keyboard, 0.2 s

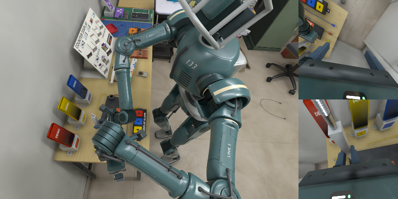R -212 787 347, -76 64 8, 11 0 99, 15. L -70 594 136, 1 100 -1, 23 -1 -97, 110. Base. Camera 906, 5 84 54, 100 -6 0

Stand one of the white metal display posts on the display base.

R> f9 x15
